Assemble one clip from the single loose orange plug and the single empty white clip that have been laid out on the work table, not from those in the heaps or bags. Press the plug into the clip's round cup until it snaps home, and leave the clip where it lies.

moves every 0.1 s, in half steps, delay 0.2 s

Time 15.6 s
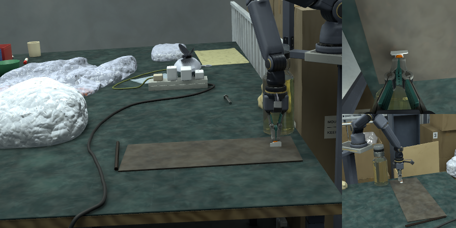C517 R571638637499600500400499509000e564518676

R500500500500500500500
hold
R500506498
hold
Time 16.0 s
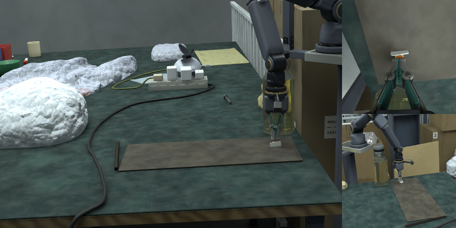C517 R571638637499600499400499509000e564518676

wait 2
R500500500
R500498500
hold
R500496500
R500484500
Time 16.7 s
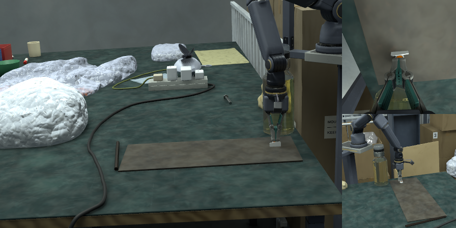C517 R571639637499600500400499508000e564518676

R502468500500500500540
R502446500500500500540
R500430500500500500540
R500422500500500500540
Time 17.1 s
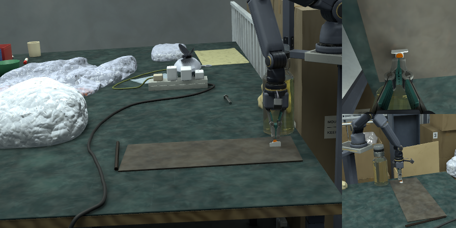C517 R571635637499600500400499508000e565516677

R500430502500500500540
R500450500500500498540
R502470500502500498540
R500488500502500500540
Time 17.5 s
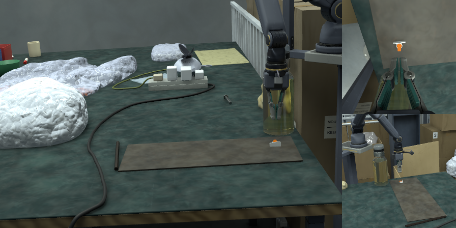C517 R571619637498600499400498509006e570504685

R500498500500500500540
R500500500500500500540
R500500500500500500540
R500500500500500500540
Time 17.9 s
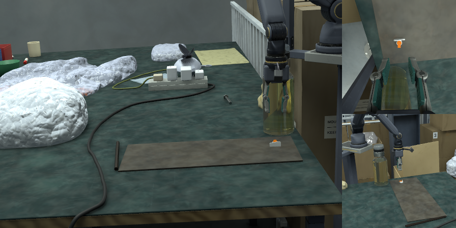C517 R571615637499600500400499508036e571502686

R500500500500500500537
hold
hold
hold
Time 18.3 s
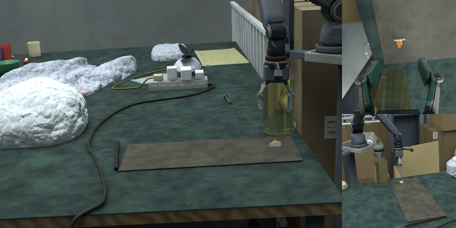C517 R571615637499600500400499508076e571502686

hold
hold
hold
hold
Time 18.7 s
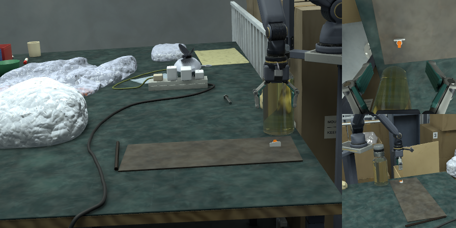C517 R571615637499600500400499508096e571502686

hold
hold
hold
hold
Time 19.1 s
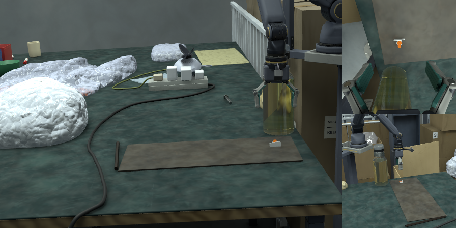C517 R571615637499600500400499508096e571502686

hold
hold
hold
hold
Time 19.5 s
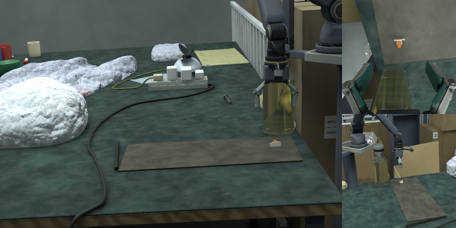C517 R571615637499600500400499508096e571502686

done
